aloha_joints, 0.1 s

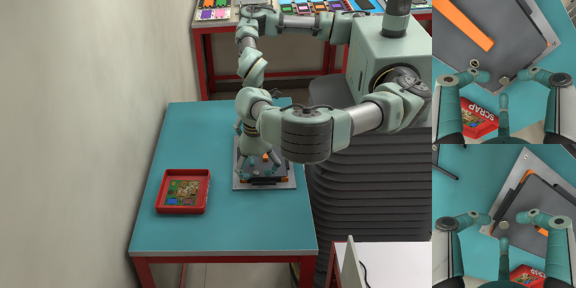R joints 96 12 -97 108 -117 100 154, 411 14 45, 0 0 -100, -1 100 0, 50, tips 0 -33 136, 30 13 136, -29 17 137. L joints 111 45 -117 124 -109 86 -146, 409 206 45, 0 0 -100, -96 27 0, 50, tips 0 33 136, 27 -19 136, -29 -17 136. Torso joints 253. Base. Camera 403 1055 825, 10 -78 -62, -99 -6 -9
[1.934, 0.777, -2.036, 2.157, -1.900, 1.495, -2.550, 0.35, 0.000, 0.033, 0.136, 0.027, -0.019, 0.136, -0.029, -0.017, 0.136, 1.679, 0.213, -1.686, 1.885, -2.041, 1.748, 2.681, 0.35, 0.000, -0.033, 0.136, 0.030, 0.013, 0.136, -0.029, 0.017, 0.137, 0.253, 0.000, 0.000, 0.000]

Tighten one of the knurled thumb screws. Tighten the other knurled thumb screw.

[2.035, 0.809, -2.010, 2.162, -1.822, 1.573, -2.626, 0.41, 0.000, 0.036, 0.138, 0.032, -0.020, 0.140, -0.033, -0.019, 0.139, 1.759, 0.238, -1.634, 1.911, -1.972, 1.805, 2.654, 0.41, 0.000, -0.036, 0.138, 0.033, 0.018, 0.140, -0.033, 0.019, 0.140, 0.253, 0.000, 0.000, 0.000]
